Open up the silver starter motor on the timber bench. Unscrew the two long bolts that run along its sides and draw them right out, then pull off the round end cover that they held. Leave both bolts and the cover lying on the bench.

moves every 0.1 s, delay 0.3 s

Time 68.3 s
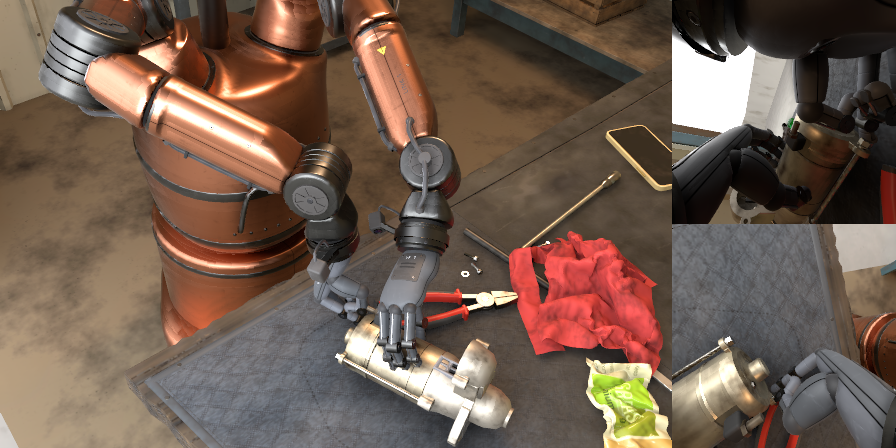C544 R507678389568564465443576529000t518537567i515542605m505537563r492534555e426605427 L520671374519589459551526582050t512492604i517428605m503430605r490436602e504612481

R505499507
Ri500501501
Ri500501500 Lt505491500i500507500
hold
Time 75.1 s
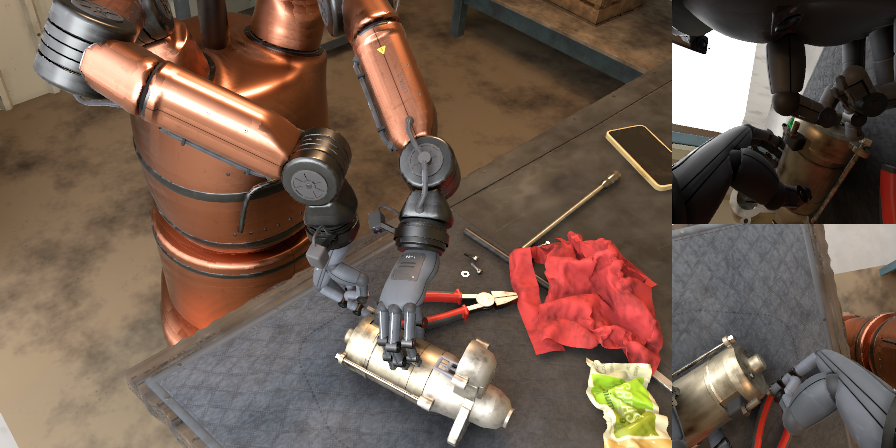C544 R508674392568564465443577529000t518537567i514542605m505537563r492534555e426602428 L520671374519589459551526582050t512492604i517428605m503430605r490436602e504612481

R498512497
R495507492
R493502489i500501500
R494497490
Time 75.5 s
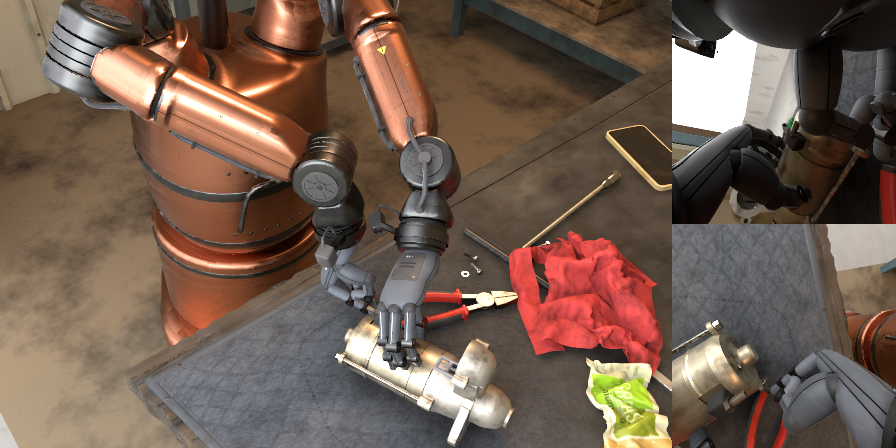C544 R509679394568564465443577529000t518537567i515540604m505537563r492534555e428603428 L520671374519589459551527582050t512492604i517428605m503430605r490436602e504612481

R496492492
R499486497
R502484501
R505489507
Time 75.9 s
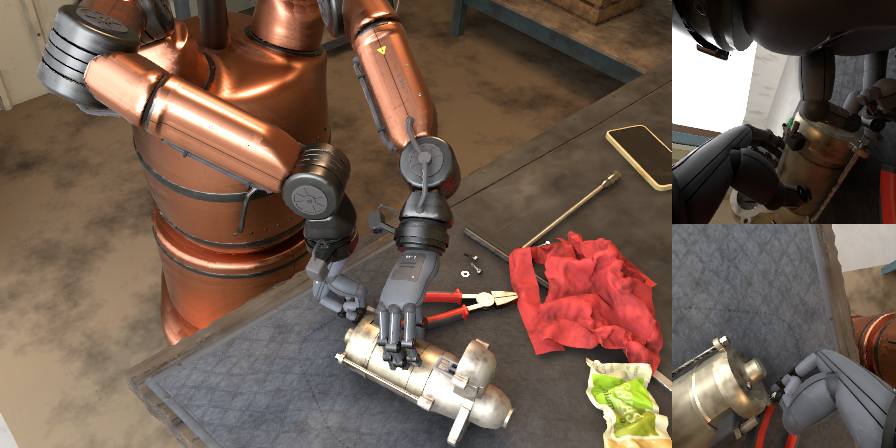C544 R507679390568564465443576529000t518537567i514542605m505537563r492534555e426605427 L520671374519589459551526582050t512492604i517428605m503430605r490436602e504612481

R507495511i499500500
R505499508i499500500
Ri500501501
Ri500502501
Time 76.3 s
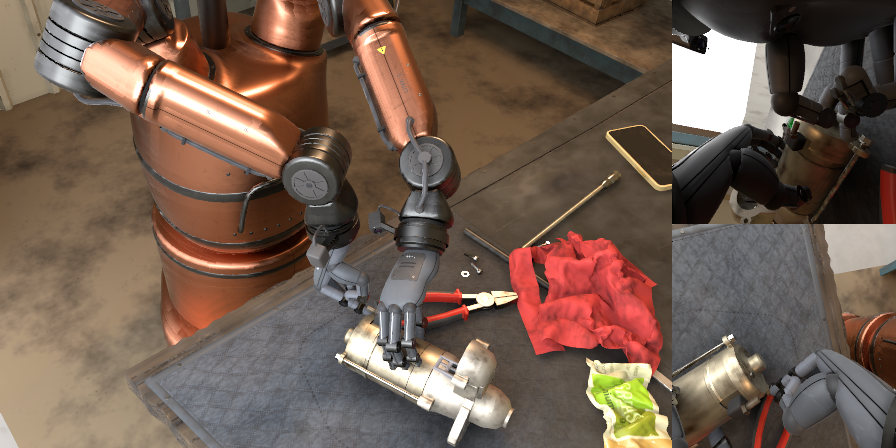C544 R508674392568564465443577529000t518537567i515538604m505537563r492534555e426602428 L520671374519589459551527582050t512492604i517428605m503430605r490436602e504612481

hold
R500502500
R502507503
R503512505
R502513502
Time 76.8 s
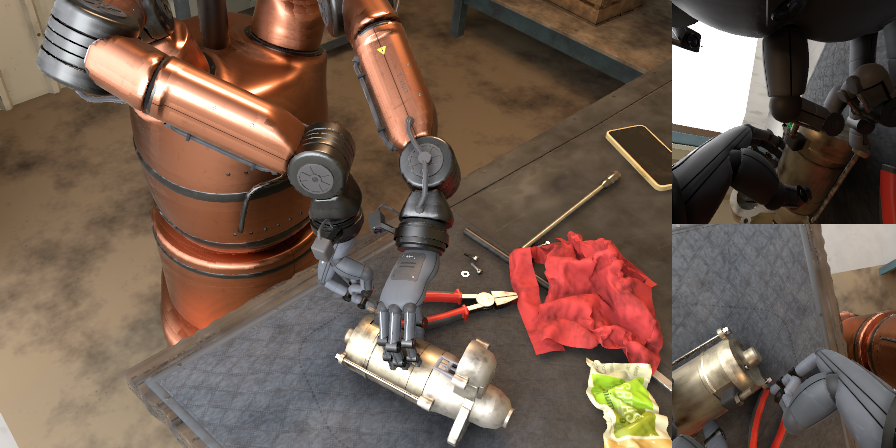C544 R508674393568564465443577529000t518537567i515540605m505537563r492534555e427601428 L520671374519589459551527582050t512492604i517428605m503430605r490436602e504612481

R498512497
R495507492
R493502490
R494497490
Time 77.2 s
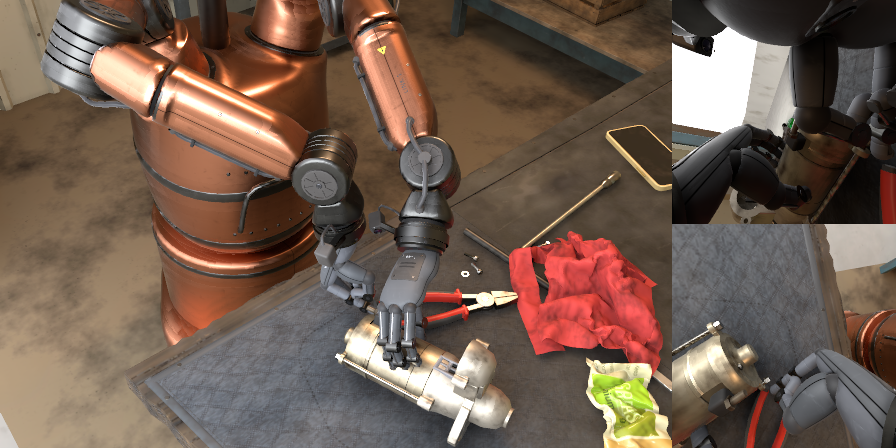C544 R509678394568564465443577529000t518537567i515540605m505537563r492534555e428603428 L520671374519589459551527582050t512492604i517428605m503430605r490436602e504612481

R497492493
R499487497i500498499
R501485501i500496499
R505488507
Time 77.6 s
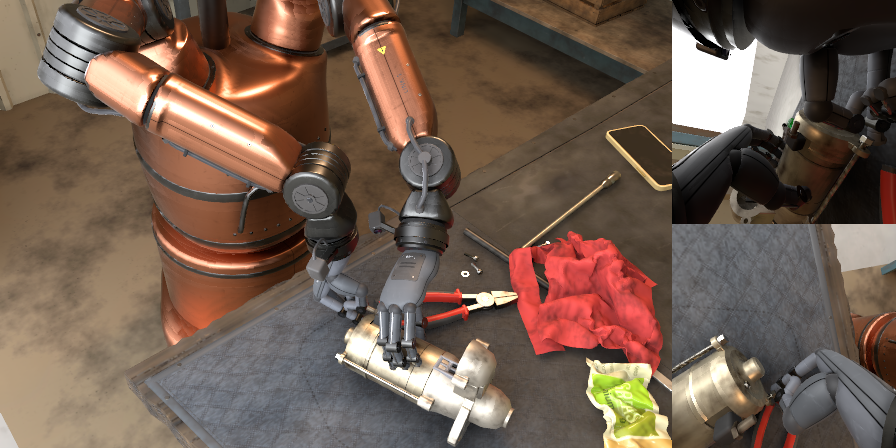C544 R507679391568564465443577529000t518537567i514542605m505537563r492534555e426604427 L520671374519589459551527582050t512492604i517428605m503430605r490436602e504612481

R508496512
R507506511i500501500e505504499
R505512508
R501513502
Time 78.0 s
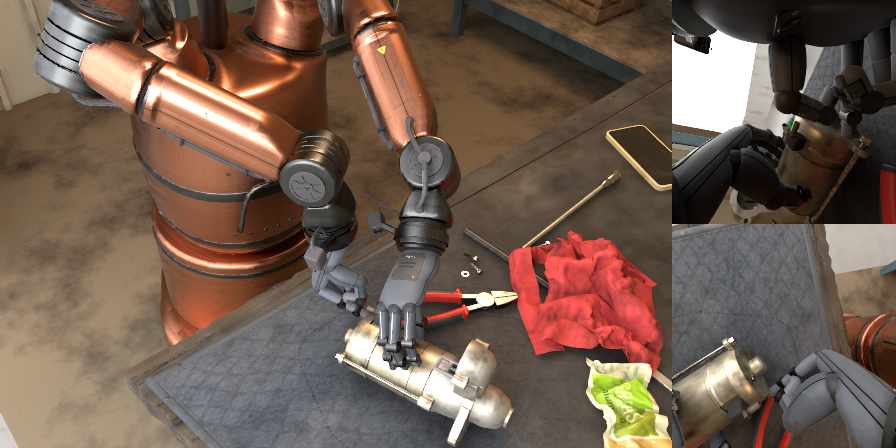C544 R507674391568564465443577529000t518537567i515539604m505537563r492534555e426602428 L520671374519589459551526582050t512492604i517428605m503430605r490436602e504612481

R498511497i500499500
R494508491
R493503489i500499500
R494497490i500501500
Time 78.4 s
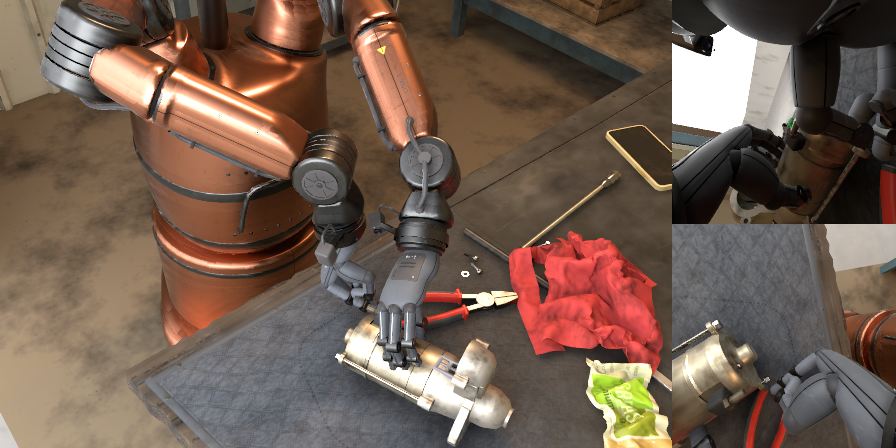C544 R509678394568564465443577529000t518537567i515540604m505537563r492534555e427603428 L520671374519589459551527582050t512492604i517428605m503430605r490436602e504612481

R496492493i500499500
R499487497
R502484501
R506488507i500497499
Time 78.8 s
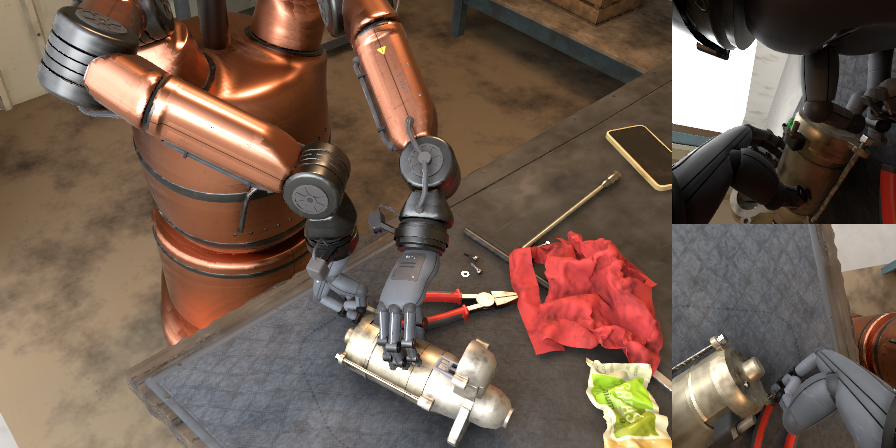C544 R507680391568564465443577529000t518537567i514542605m505537563r492534555e426605427 L520671374519589459551527582050t512492604i517428605m503430605r490436602e504612481

R508495513
R506506511i500499500
R505512508
R502514503i500501500
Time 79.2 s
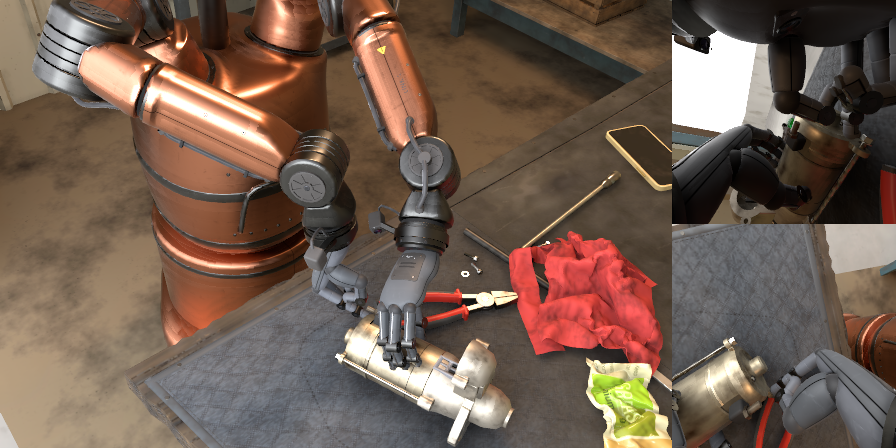C544 R507674391568564465443577529000t518537567i514540605m505537563r492534555e425602428 L520671374519589459551526582050t512492604i517428605m503430605r490436602e504612481

R498512497
R494507491
R493502489i500501501
R494497490
